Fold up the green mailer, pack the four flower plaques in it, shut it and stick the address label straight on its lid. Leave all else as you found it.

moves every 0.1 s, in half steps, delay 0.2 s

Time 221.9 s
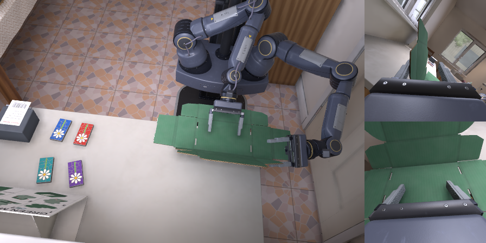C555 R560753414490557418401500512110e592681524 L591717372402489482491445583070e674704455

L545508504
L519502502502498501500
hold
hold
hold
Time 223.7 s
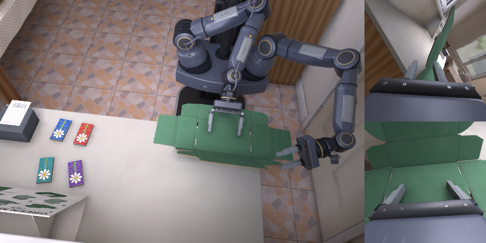C555 R560753414490557418401500512110e593681524 L600731370408532477461426555030e669688457

L488552496542492454500
L489554502540494457500
L492556511534496465500
L498564533520496477500
L502562551508498489500
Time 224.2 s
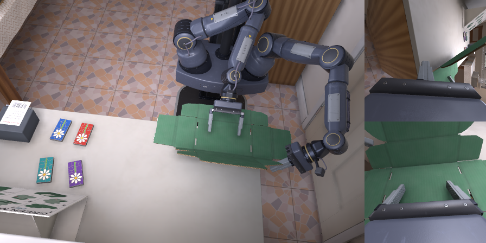C555 R560753414490557418401500512110e592681524 L598745370428569491432432526000e652682449

L507520558502498491500
L508476556498498489500
L499454554498496483500
L488458559498496479500
L471464556496496475500
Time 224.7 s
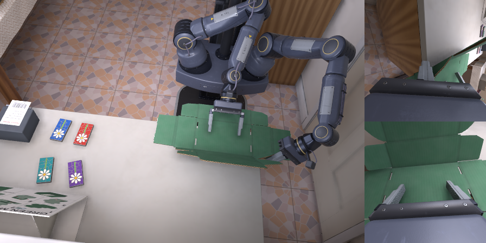C555 R560753414490557418401500512110e593681524 L599748383437577491423440522000e653671458

L460472550498496473500
L446482539498496476500
L437490530499496482500
L431504518500498493500
L431518505501502506500
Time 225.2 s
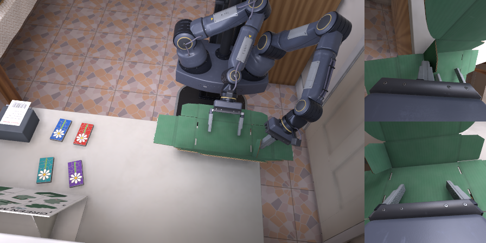C555 R560753414490557418401500512110e592681524 L588742395454588487412457520000e643658467

L434534491502504511500
L444538481502502511500
L465526486501502508500
L490508497
L521490516498498496500
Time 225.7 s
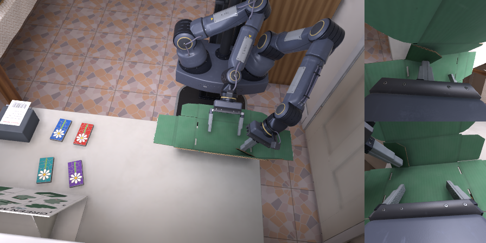C555 R560753414490557418401500512110e592681524 L574749393448585489415451521000e638663459

R499512502506500499490 L543478530497498490500
R496500502511500498500e462444474 L547478528498498489500
R494488501520500497500 L544486518499498492500
R491474496522500497500 L537490510500498493500
R491472496524500495500 L537490508
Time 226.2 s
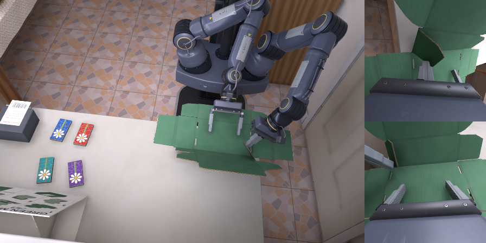C555 R559752414490562422401500512100e585670520 L582746397453588487412456520000e641658467

R491480496525500496500 L534492505
R490486493530500497500 L534494501
R489488492531500496500e341470423 L532494497
R486492492538500493500e381496435 L534492508
R486496492550500493500e402514431 L540494543
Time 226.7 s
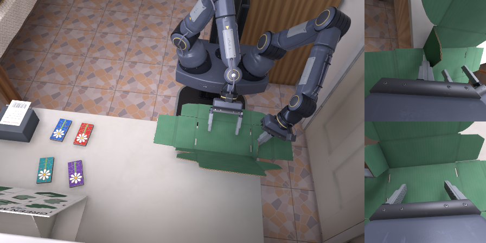C555 R557747411492579439401500513100e539646499 L592744398455589487411458519000e644657470

R483496490562498491500 L540494573
R483498490564498491500 L527498588496500502500
R483506490563498490500 L507500593495502504500
R488524493548498493500 L485504596494504508500
R490538497531500496500 L467506593492504511500
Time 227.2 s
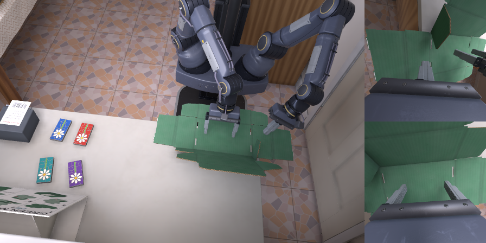C555 R553747408499599486401500512100e521654479 L599744415454588485412457521000e650650486

R494532501 L457508593490504513500
R497520500504500501500 L453508592490504513500
R499514502 L450508593490504513500
R499514502 L448514589492504511500
R499512502 L448524576492504511500
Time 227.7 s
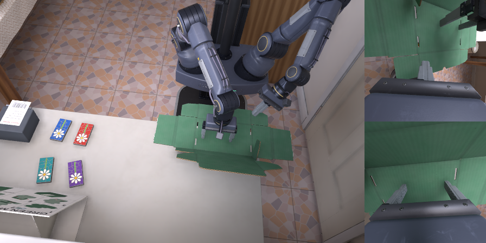C555 R552754408500600500401500512100e521661471 L589746438445581479418450527000e650646501

R499512502 L450536563493502510500
R500512500 L453556542
R500518500 L456568525
L472550511
hold
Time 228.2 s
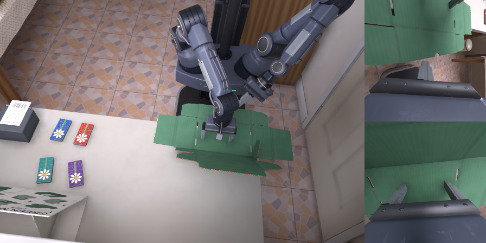C555 R552755408500600500401500512100e521661471 L576757452440576477421447531000e656652488

hold
hold
hold
hold
L500500500
L501500498
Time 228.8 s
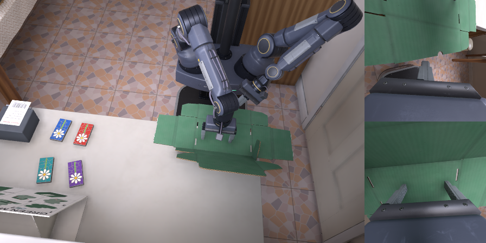C555 R552755408500600500401500512100e521661471 L575760453439576477421447531000e659656483

hold
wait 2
L498500483500502500500
L496496469
L495472466
L496444472
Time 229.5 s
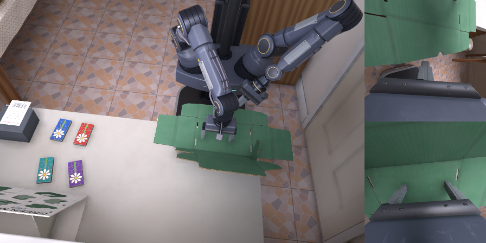C555 R552755408500600500401500512100e521661471 L575760450439576477421447531000e657655482

L493428462
L492432451
L491446438500498500500
L490458430503498500500
R500518507 L489478424508498499500
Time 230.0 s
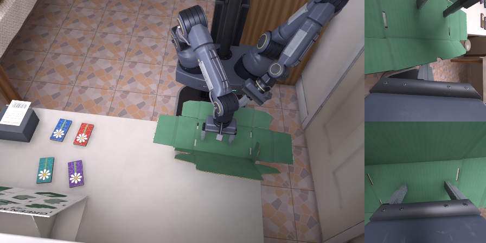C555 R552755407500600499401500512100e522661471 L574746442439576478422447532000e645645495

L489496424514500498500
L490512427517500498500
L491522433514498498500
L496522459508498499500
hold
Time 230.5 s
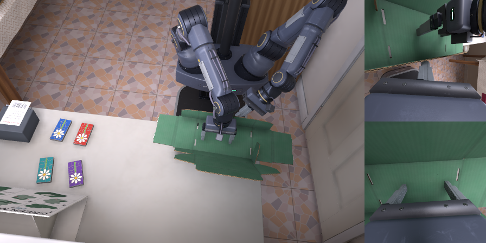C555 R552755407500600499401500512100e522661471 L571743424440579487421445526000e639649481

hold
L503498502
L505488536497498500500
L512480574496498499500
L521490591
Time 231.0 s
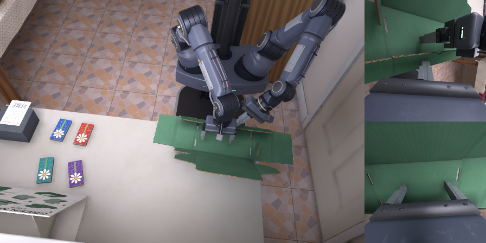C555 R552755407500600499401500512100e522661471 L571745421440579488421444525000e640649481

L536506582
L561518546500500500500
L583522513
L593524493499498494500
L590524487500496487500
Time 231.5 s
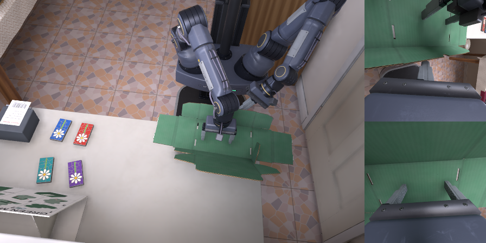C555 R552755407500600499401500512100e522661471 L581745438440579486421445525000e646646495

L572520487498494476500
L555518486496492465500
L542516487495490454500
L533510482494488451500
L520488467497490468500
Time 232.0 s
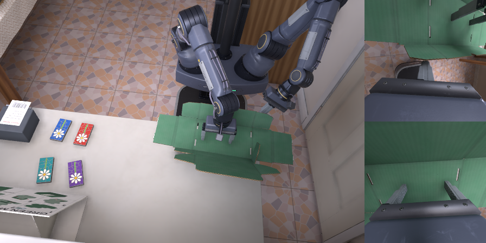C555 R552755407500600499401500512100e521661471 L601751435457589482411461522000e646645498

L506470452502496487500
L492466444510500497500
L475472446510500500500
L459476454512500501500
L446480462513502502500
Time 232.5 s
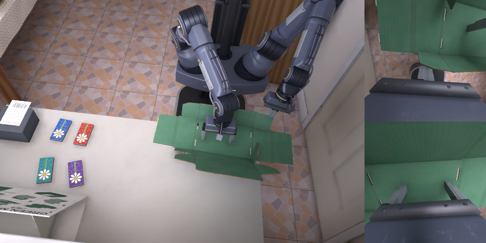C555 R552755407500600499401500512100e521661471 L603747424476596483404479517000e641645491

L435486476512502504500
L433496489511500508500
L431506505509500514500
L434518518508502523500
L442530534505502526500
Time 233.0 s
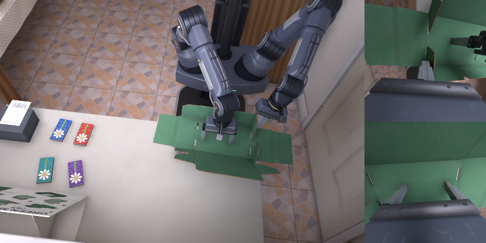C555 R552755407500600499401500512100e522661471 L589744417472596494405473515000e635648481

L456534539502502524500
L477520528502502514500
L494506508
L514494481499500492500
L533486460497498480500
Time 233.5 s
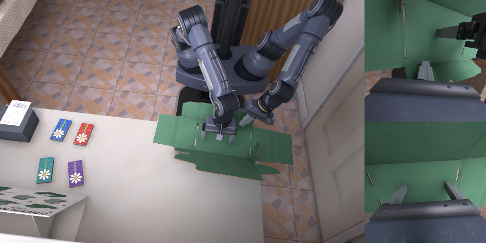C555 R552755407500600499401500512100e522661471 L578750424456590498411456515000e636650477

L551484456497498478500
L560486463497498478500
L566488475498498486500
L568482483499498492540
L559458484499500494540
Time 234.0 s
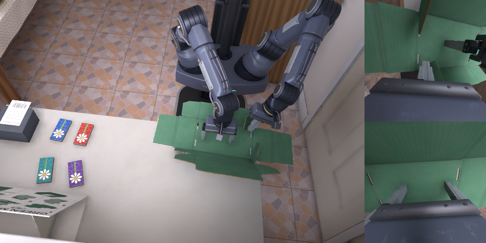C555 R552755407500600499401500512100e522661471 L589747415470595496405471515000e635649478

L543428482500500490540
L513410490501498476540
L488412499501498466540
L483442502502498474534
L493478502501498488500
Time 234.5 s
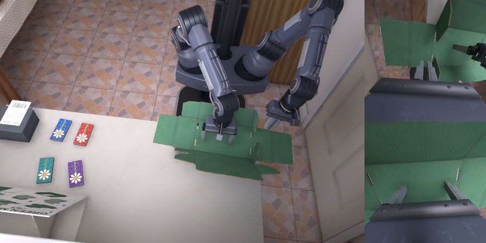C555 R552755407500600499401500512100e522661471 L599732411482598496402483514023e634647483

L499498502
hold
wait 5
L498500503
hold
hold
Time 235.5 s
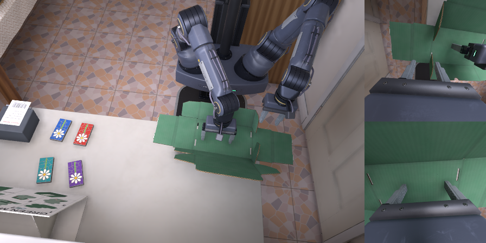C555 R552755407500600499401500512100e522661471 L598727411491599496401491513050e632646483

hold
R487478508501498498460
R472438507500496497460
R456410505496482492460
R444414511495466486460 L494496501500502500540
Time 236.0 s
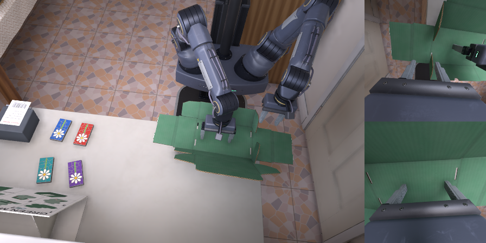C555 R549750407501600499401501511095e519659473 L598727411491600496401491513050e632647483

R430428513492450481460 L463498490502502494540
R426442512490440477460 L428498476503504490540
R425462503485434476460 L409502471504504488540
R432480494481434476460 L412510474506504489531
R438498486476434475460 L423532479503502492500
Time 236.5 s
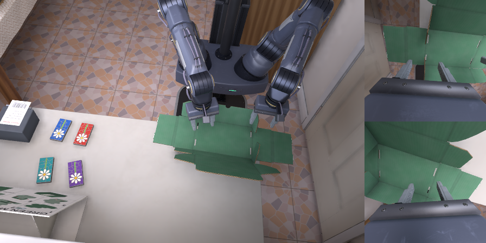C555 R532733409519598495407516467047e500654484 L586727407496600499401496515083e624649475

R441512478474434475467 L435556486
R442520474471436476500 L459576494
R444524471469436474500 L481586498
R446524472469436474500 L497582500
R446526469469436474500 L502574501
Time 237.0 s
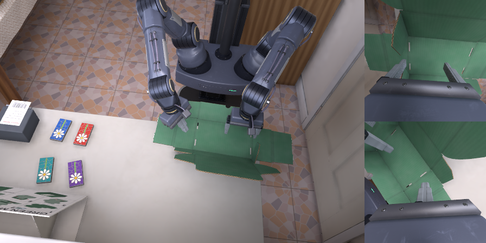C555 R517735403545589491446519418000e482662484 L571742404500600500401500516100e612656465

R452532461474448478500 L502546501
R459540452480460483500 L502526501
R470550440489476492500 L502512501
R479554432 L503512502
R490538453497498500500 L502510501
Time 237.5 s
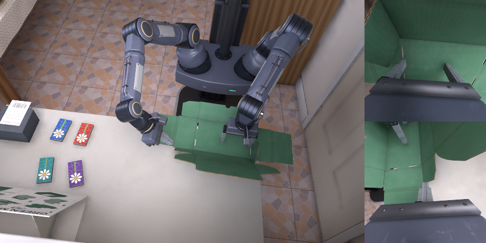C555 R504745391562578497488507401000e473683470 L571754403500600500401500516100e610659462

R500514483 L502512501
L502516501
L502520501
R500500500502500501500
hold
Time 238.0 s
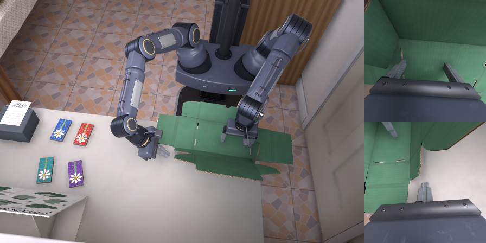C555 R503750385562578497489505401000e475691464 L571755403500600500401500516099e610659461

hold
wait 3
R503496500
hold
hold
R502498501
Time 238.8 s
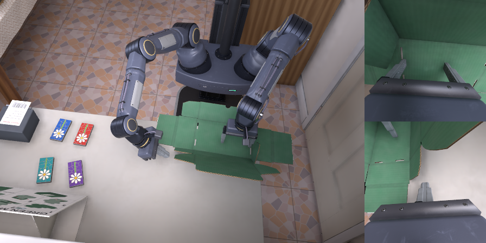C555 R503750385562578498489506401000e476691463 L571755403500600500401500516099e610659461

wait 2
R519502504
R538506506
R548508506
R546506509497500500500
R534492528496502505500
